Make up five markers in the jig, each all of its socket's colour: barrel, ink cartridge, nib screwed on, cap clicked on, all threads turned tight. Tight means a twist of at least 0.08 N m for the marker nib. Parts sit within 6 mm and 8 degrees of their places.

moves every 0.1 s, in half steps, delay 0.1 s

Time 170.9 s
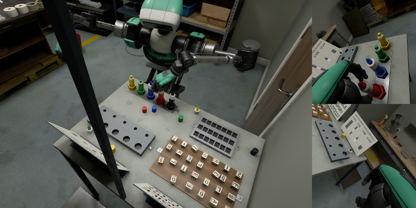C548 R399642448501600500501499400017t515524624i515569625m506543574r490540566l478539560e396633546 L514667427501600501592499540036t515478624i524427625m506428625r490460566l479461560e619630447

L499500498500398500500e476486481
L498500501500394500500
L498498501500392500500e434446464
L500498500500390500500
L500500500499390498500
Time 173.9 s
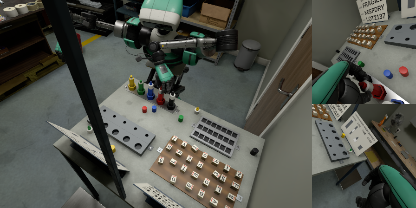C548 R399642448501600500501499400017t515524624i515569625m506543574r490540566l478539560e396633546 L513668427500600501466499594021t515472624i524436625m507436625r490460561l479460555e588605440

L501500502500608500500r500499497l500500498e605590492
L500500500500608500500
L502500499500608500500r500499498l500499498
L501500502500608500500
L501500502500608500500
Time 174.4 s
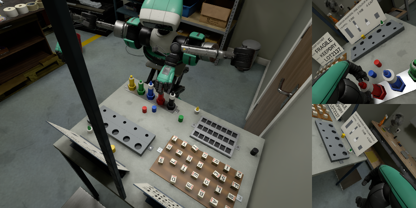C548 R399642448501600500501500400017t515524624i515569625m506543574r490540566l478539560e396633546 L513668427501600501560499580021t514472624i524436625m506435625r490459557l479460552e613627442

L500500500500608500500r499499499l500499499
L500500500500608500500e523530511
L500500500500608500500
L500500500500610500500r500499499
L500500500500610500500e463496467
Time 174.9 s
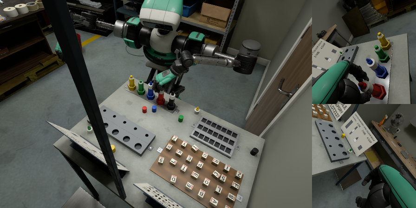C548 R399642448501600499501499400017t515524624i515569625m506543574r490540566l478539560e396633546 L514668427501600500600499494021t514472624i524436625m506436625r490458556l478459551e617635443

L500500500500610500500
L500500500500610500500
L500500500502610499500e423490451
L500500500500608500500
L501500502500608500500e414490461
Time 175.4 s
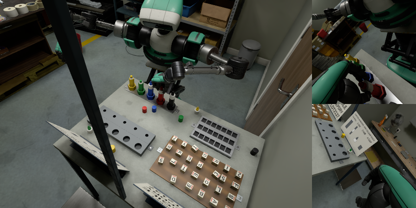C548 R399642447501600499501499400017t515524624i515569625m506543574r490540566l478539560e396633546 L514668427500600500550500413021t514472624i524436625m506436625r490457556l478459551e599633431

L501500502499610498500e410482469
L500500500499610498500
L500500500497608499500e417482483
Re499504498 L501500502497600499500e432456499
L501500502497590499500e445422518
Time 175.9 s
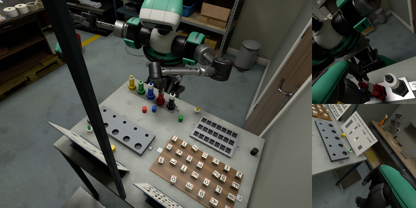C548 R399643447501600500501500400017t515524624i515569625m506543574r490540566l478539560e395633546 L513668427499600501457500410021t514472624i524436625m506436625r490457556l478459551e578627426

L500500500499560498500e463430522
L502500499499526496500
L502500499497506499500
hold
hold
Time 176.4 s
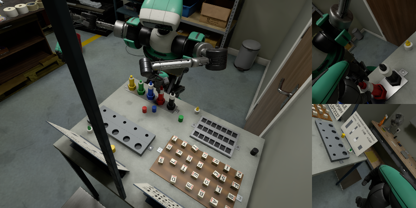C548 R399643447501600500501500400017t515524624i515569625m506543574r490540566l478539560e395633546 L513668427500600501434500425021t514472624i524436625m506436625r490457556l478459551e574619429

hold
L501500502500498500500t502490498i499506499m500504499
L501500502500496500500t500499500i500501500m500501500
L500500500500494500500t500501500i500499500m500499500
L500500500500488500500t500501500i500498500m500498500
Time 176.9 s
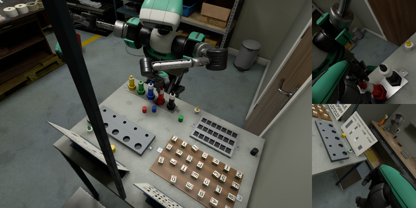C548 R399642448501600500501500400017t515524624i515569625m506543574r490540566l478539560e395633546 L513668427500600501436500423023t514474624i524436625m506435625r490457556l478459551e574619429

L500500500500462500500t500501500i500498500m500498500e518496504
L502500499500432500500t500502500i500497500m500497500
L503498501500410500500t501505500i500494500m500495500r500502502l500501502
L503498501500398500500t501504500r500502506l500501503e571504515
L500498500500392500500m500497500r500500505
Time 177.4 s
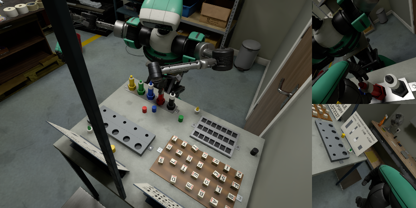C548 R399643447501600500501500400017t515524624i515569625m506543574r490540566l478539560e395633546 L514668427501600500494500400034t514478624i524429626m506429625r490459558l478459553e585619430

L500498500501392502500r500500503l501501505
L501498502501392502500r500500502
L501498502498392501500r500500502l501501504e592530537
L501498502498392501500r500500502l500500502
L500498500499392503500r500500502l500500502
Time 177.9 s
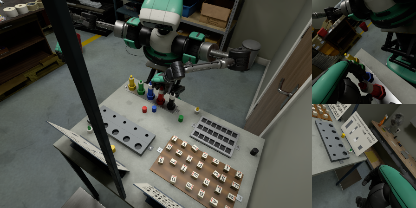C548 R399643447501600500501500400017t515524624i515569625m506543574r490540566l478539560e395633546 L514668427501600500580499440035t515478624i524428626m506428625r490459563l479461559e608625439

L500498500501390502500r500500502e568536541
L501498502501392502500
L501498502500396500500r500501501
L499498503500398500500r500501501e514502514
L498500501500398500500e495494498
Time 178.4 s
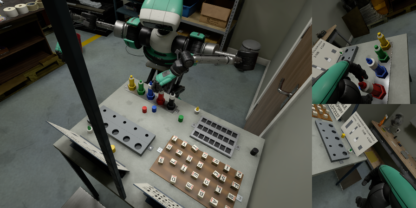C548 R399642448501600500501500400017t515524624i515569625m506543574r490540566l478539560e395633546 L514668427501600501591499541035t515478624i524428626m506428625r490460566l479461560e619630447

L500500500500398500500e475482484
L500498500500394500500
L498500501500392500500
L497500499499390498500
L499500498499390498500e395438463
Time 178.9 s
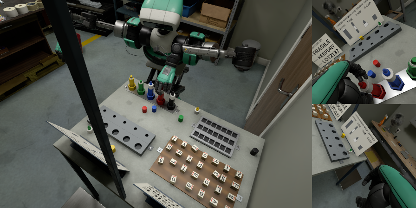C548 R399642448501600500501500400017t515524624i515569625m506543574r490540566l478539560e395633546 L513668427499600502528499596035t515478624i524428626m506428625r490460566l479461560e606619441

L500498500499390498500
L500500500501390497500e388440485
L500498500501390497500
L501498502501390497500e405452507
L501502502501398497500e422460513
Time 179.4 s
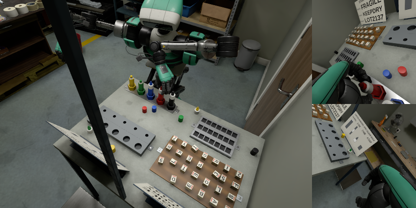C548 R399643448501600500501500400017t515524624i515569625m506543574r490540566l478539560e396633546 L513668427499600501435499576035t515478624i524428626m506428625r490460566l479461560e580606437

L502498499501410497500e438462522
L502498499499442498500e461470521
L500498500500476500500
hold
L501500502500500500500
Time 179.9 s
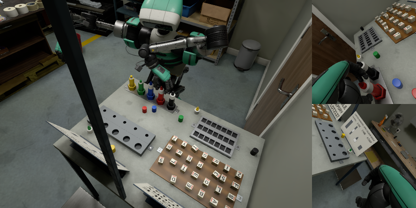C548 R399642448501600499501499400017t515524624i515569625m506543574r490540566l478539560e395633546 L513668427500600501408499540035t515478624i524428626m506428625r490460566l479461560e571600441

hold
L500500500t500499500i500502500
L502500499500502500500t500495500i500506500m501506500
L502500499500504500500m501510500
L500498500500504500500t500495500i500506500m500505500
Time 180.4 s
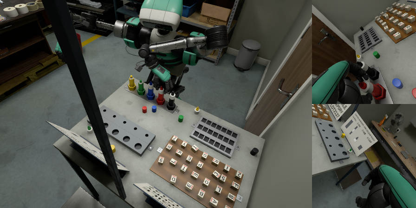C548 R399642448501600500501500400017t515524624i515569625m506543574r490540566l478539560e395633546 L514668427500600500409500541027t515475624i524433626m507433625r490460566l479461560e571600441

L500498500500506500500t500496500i500505500m500504500
L500500500500506500500t501495499i499503499m500502499
L501500502500508500500t501488497i499505498m500506498r500499498l500500497
L501500502500530500500t502481494i499508497m499509496r500500497l501500497
L500500500500560500500t502480494i499509497m499510496r500500497
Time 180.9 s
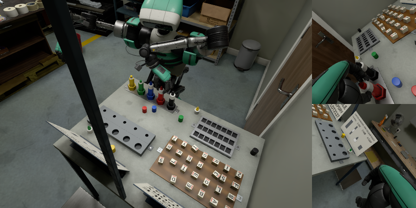C548 R399643447501600500501500400017t515524624i515569625m506543574r490540566l478539560e395633546 L513668427500600501414500552021t515472624i524436625m506436625r490460564l479461558e573600441

L500500500500586500500t501480494i498511497m499511496r500500497l501499497e559508504
L500500500500602500500t502478493i498512497m500512496r500500497
L501500502500610500500t502475491i498513496m500513495r500500497l500500498e598550490
L501500502500612500500t502473490r500500497l500500498
L501500502500612500500i498513495l500500498e613590495
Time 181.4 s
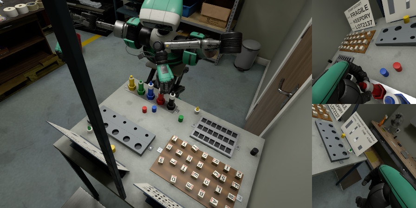C548 R399642447501600499501499400017t515524624i515569625m506543574r490540566l478539560e396633546 L513668427500600501488499599019t515471624i524437625m506437625r490460560l479460554e595609440

L501500502500612500500t502474490r500499497l500499498
L502500499500612500500
L500500500500612500500
L501500502500612500500m499514494r499499499l500499499
L501500502503610501500e537542521
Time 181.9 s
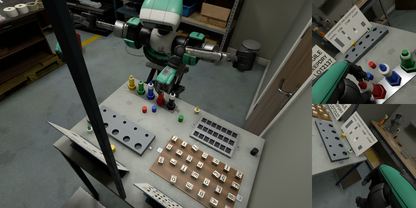C548 R399642448501600499501499400017t515524624i515569625m506543574r490540566l478539560e395633546 L513668427501600500579499562019t515471624i524437625m506437625r490459557l478459552e617631444

L500500500503608501500
L500500500503606501500t501474491r500498499
L500500500500608500500
L500500500500610500500e457494462
L500500500500612500500
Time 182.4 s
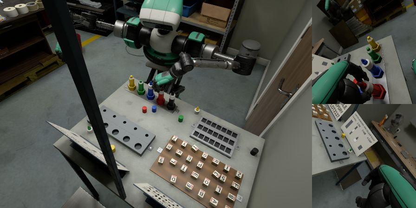C548 R399642448501600500501500400017t515524624i515569625m506543574r490540566l478539560e395633546 L514668427501600500595499469019t515471624i524437625m505437625r490457556l478458551e614634440

L500500500500614500500e427488450
L500500500500614500500
L500500500500614500500e409486454
L500500500500612500500
L500500500499612498500e409484471
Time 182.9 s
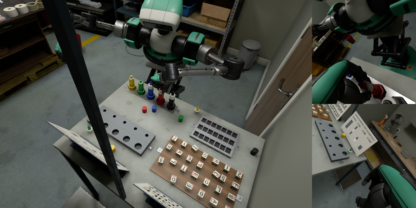C548 R399643447501600500501500400017t515524624i515569625m506543574r490540566l478539560e395633546 L514668427500600501522501402019t516471624i524437625m505438625r490457556l478458551e592632428

L500500500499602498500t499474490i498513496m501513494
L503500501499586498500e436484489
L503500501500568500500e456482497
L506500498499556498500t491474490i498515495m500511495e467462508
L508498497497548499500e474444516
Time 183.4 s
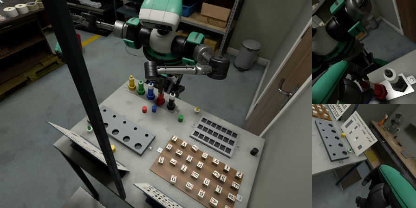C548 R399643448501600500501500400017t515524624i515569625m506543574r490540566l478539560e395633546 L513668427500600501451501413018t526470624i523435626m505440624r490457556l478458551e577626426

L508498497497540499500t484475490i498517494m501509495e479446518
L508498497499530498500e483466512
Lt488475490i498516495m501507497e496482508
L509498497t496477491i498517494m501505497
Lt511486496i498514496m500504499
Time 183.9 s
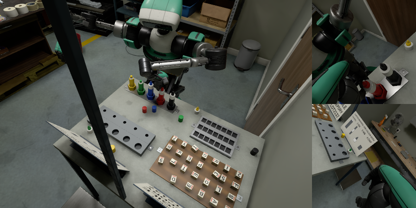C548 R399642448501600499501499400017t515524624i515569625m506543574r490540566l478539560e395633546 L513668428501600501434501425000t504457619i524439625m506446622r490457556l478458551e573618429

Lt512495501i498509498m500502501
Lt512500502i499506499m500501501
Lt511503503i499505499m500499501
Lt510505503i499505499m500498501
Lt510506503i499504499m500498501r500501501
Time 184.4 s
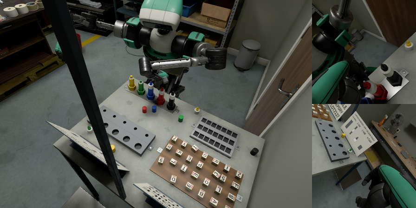C548 R399642448501600499501499400017t515524624i515569625m506543574r490540566l478539560e395633546 L513668428501600501433501425002t505459621i524439626m506444624r490457556l478458551e573618429

Lt510506503i499503499m500498501r500501502l501501502
R496496499 Lt510507503i499502499m500497501
R485488505 L504502492t510513503i500495500m500490501r500500503l501501504
R465484515 L502498493t509518503i500488500m500483501r500501503l500501503
R442486527 L502494495t508517501i500486499m500483500r500502507l500501506e501492504
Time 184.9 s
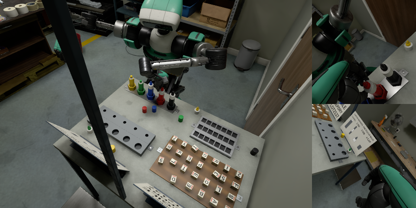C548 R395640449501600499501499400017t515524624i515569625m506543574r490540566l478539560e395633547 L513668427501600501433501425025t511474624i524433626m506433625r490458560l479460555e573618429

R426492535 L502484499t505512500e502476512
R419500542 L501472502t501506500i500495500r500501504l501501503e500466517
R432510535501500502500 L499460503498498501500t500502500r500500502e496456525
R453516523 L500450500500494500500e494448532
R476514511 L509450497500476500500t500499500e509454531
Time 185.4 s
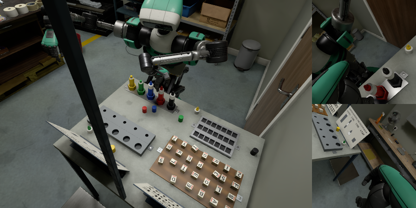C548 R378642458501600499501499400017t515524624i515569625m506543574r490540566l478539560e395636551 L513659427501600500435501424047t515484624i524422626m506423625r490460566l479461560e572609434

R491504505 L527454492500450500500e541486515
L552470485501426502500e581520501
L578488474501412502500e614546499
L593506469500410500500e629562509
R502500499 L597522469500412500500e628574520
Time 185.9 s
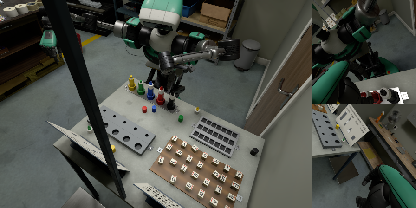C548 R377642458500600499501499400017t515524624i515569625m506543574r490540566l478539560e395636551 L528654422500600500495500400046t515484624i524422626m506423625r490460566l479461559e595614436

L595532470500414500500e620578533
L592538471500416500500e611578547
L590546472502418499500e598586554
L585552471500416500500
L578556474499416498500
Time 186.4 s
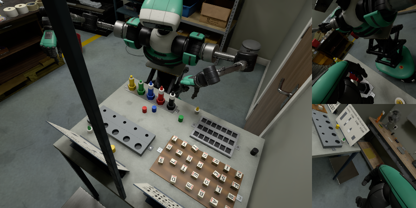C548 R377642458500600499501499400017t515524624i515569625m506543574r490540566l478539560e395636551 L553665414500600501567501425046t515484624i524422626m506423625r490460566l479461560e623636449

L565560481499418498500
L546554486500428500500
L524542491500446500500
L509526497500468500500
hold
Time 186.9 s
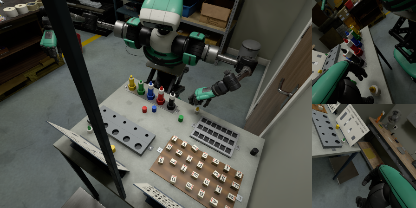C548 R377642458500600499501499400017t515524624i515569625m506543574r490540566l478539560e395636551 L563677411500600501596500473046t515484624i524422626m506423625r490460566l479461559e633652463

hold
L501500502500500500500
L501500502
hold
L500506500t500495500i500505500m500505500
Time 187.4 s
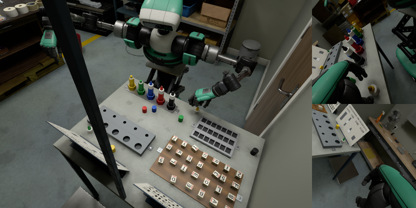C548 R377642458500600500501500400017t515524624i515569625m506543574r490540566l478539560e395636551 L563678411500600501597500474046t515484624i524422626m506423625r490460566l479461559e633653464

L500522500
L501536502499500498500t500495500i500506500m500505500
L501544502t500496500i500506500m500505500
L500540500t500496500i500506500m500505500
L500530500t500496500i500506500m500505500
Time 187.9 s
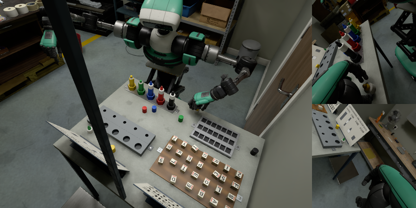C548 R377642458500600500501500400017t515524624i515569625m506543574r490540566l478539560e395636551 L563686411501600501597499474031t515477625i524432626m506431625r490460566l479461559e634654466

L500518500t500495500i500506500m500505500
Lt500495500i500506500m500505500
Lt500495500i500506500m500505500
Lt500497499i499502499m500501500
L501494502t500491498i499503499m500502499r500500498l500499499
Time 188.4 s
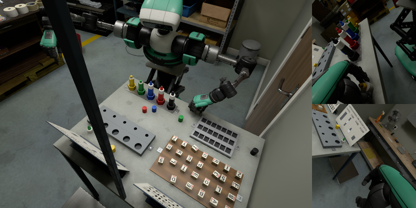C548 R377642458500600499501499400017t515524624i515569625m506543574r490540566l478539560e395636551 L563689411501600501597499474022t515474625i524438626m506436626r490460566l479461559e634654466

L501482502t501486496i499505498m500504498r500500497l500500497
L498460501500488500500t501486496i499506498m500505497r500500497
L494438502500470500500t501486496i499508497m500507497r500500497l501500497
L486420507500454500500r500500497e504512511
L475408513498442501500r500500497l501499498e502504506
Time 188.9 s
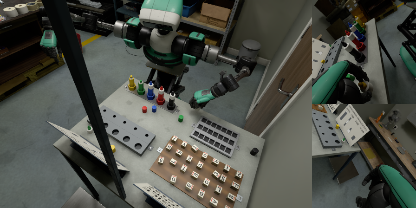C548 R377642458500600500501500400017t515524624i515569625m506543574r490540566l478539560e395636551 L562677412501600501600499493020t515472624i524438625m507436625r490460562l479461556e635655467

L458408519500436500500m499507498r500500497l500500498
L442416527501432502500
L429428534501432502500t502486497r500499497l500500498
L421440539500432500500
L413454542500432500500
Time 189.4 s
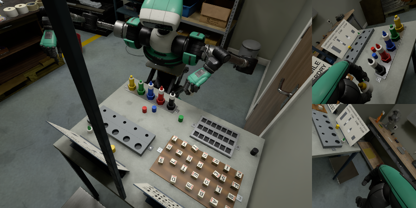C548 R377642458500600500501500400017t515524624i515569625m506543574r490540566l478539560e395636551 L546656419501600500586499551020t515472624i524438625m506436625r490459558l479460553e633648462

L407466544501434502500r499499499l500499499
L406474545501434502500
L404482545501436502500
L402490546501436502500t501486496r500499499l500499499
L402496546501436502500
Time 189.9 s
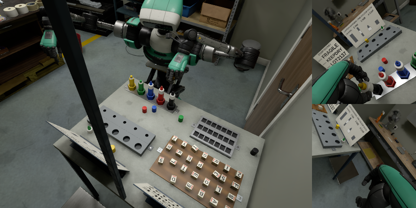C548 R377642458500600500501500400017t515524624i515569625m506543574r490540566l478539560e395636551 L521650431501600501543499590020t515472625i524438625m506436625r490458557l478459551e614623445

L402500546501436502500e356388465
L401506549501438502500e343398484
L402510548501436502500e335416502
L402516548501436502500e334428524
L404520545500434500500e335446538
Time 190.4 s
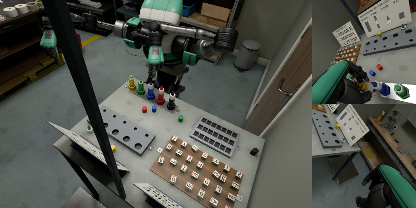C548 R377642458500600500501500400017t515524624i515569625m506543574r490540566l478539560e395636551 L495652443500600501486499599020t515472624i524438625m506436625r490458556l478459551e573599442

L404522545498430501500e340470545
L409528543498428501500e349496546
L417532541501426502500e364516541
L437530531501430502500e390538518
L461526521501442502500e424544502
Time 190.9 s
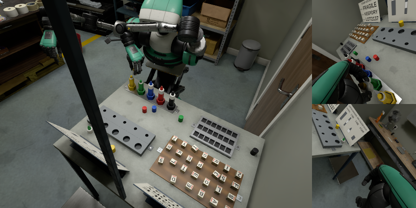C548 R376642458500600499501499400017t515524624i515569625m506543574r490540566l478539560e395636551 L473659453501600500428500570020t515472624i524438625m506436625r490458556l478459551e535599452

L482518509501460502500
L494508502
hold
hold
L502498499500500500500
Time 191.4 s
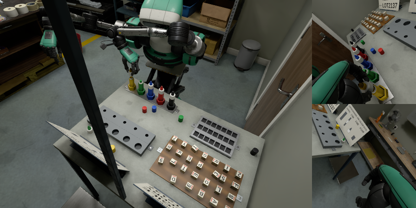C548 R377642458500600499501499400017t515524624i515569625m506543574r490540566l478539560e395636551 L470661455500600501417500556020t515472624i524438625m506436625r490458556l478459551e530602452

L502500499
L501506497504500499500
L501510497
L499512498503500497500
L500514500
L501516502
